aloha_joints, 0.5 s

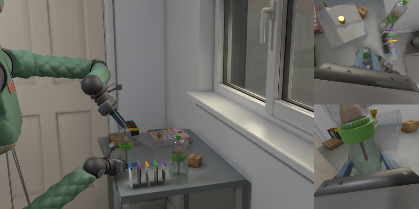R joints -10 21 -21 127 -144 34 -19, 596 -48 37, 73 65 -22, 66 -75 0, 78. L joints 78 31 -90 135 -139 88 82, 587 -46 209, 57 -21 -80, -35 -94 0, 18. Torso joints 709. Base. Camera 312 -1685 709, 24 94 -25, 97 -26 -2
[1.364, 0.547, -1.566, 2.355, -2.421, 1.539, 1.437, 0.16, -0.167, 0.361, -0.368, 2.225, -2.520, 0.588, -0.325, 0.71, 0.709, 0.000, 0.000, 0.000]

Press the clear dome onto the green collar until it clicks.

[1.368, 0.536, -1.544, 2.308, -2.311, 1.533, 1.401, 0.09, -0.167, 0.363, -0.369, 2.223, -2.518, 0.581, -0.328, 0.64, 0.709, 0.000, 0.000, 0.000]
